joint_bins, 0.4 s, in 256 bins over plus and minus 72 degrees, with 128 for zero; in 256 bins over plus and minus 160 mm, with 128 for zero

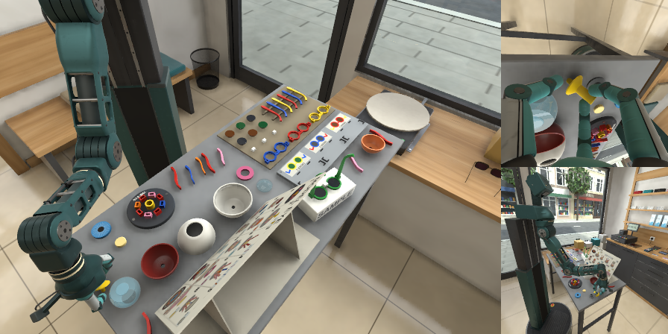R joints 2 25 85 7 -91 160, 503 -17 39, -32 -12 -94, -89 -32 34, 36, tips 0 -46 153, 14 8 150, -15 8 150. Torso joints 731. Base. Camera 798 328 759, -65 6 -75, 8 100 1

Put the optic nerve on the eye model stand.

128 128 130 128 125 128 36 128 128 128 128 128 128 128 128 128 128 128 128 128
